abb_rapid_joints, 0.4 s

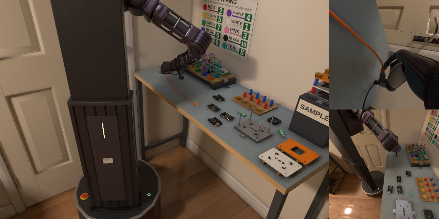R joints -33 59 -11 100 -35 17 8, 341 -303 833, 76 -9 -64, 12 99 0, 3, tips 14 27 90, 16 48 92, 6 38 52, -8 36 47, -18 35 43. Torso joints 767. Base. Camera -1058 -228 1446, 85 -4 -53, -4 -100 1
MoveAbsJ [-32.6,58.8,-10.7,100.3,-34.5,17.2,8.0], vmax, fine, tool0;
g_MoveTo 3.3;
Set_thumb [14.2,27.3,90.1];
Set_index [16.2,48.3,91.9];
Set_middle [5.8,38.0,52.0];
Set_ring [-8.2,35.6,47.4];
Set_little [-18.2,34.7,42.8];
Set_torso [767.0];
Set_base [0.0,0.0,0.0];

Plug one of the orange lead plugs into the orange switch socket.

MoveAbsJ [-37.3,61.4,-6.5,106.2,-32.5,13.2,9.8], vmax, fine, tool0;
g_MoveTo 0.0;
Set_thumb [15.3,34.3,87.0];
Set_index [16.9,40.3,86.8];
Set_middle [5.8,38.0,53.0];
Set_ring [-8.3,35.1,47.7];
Set_little [-18.0,34.7,42.7];
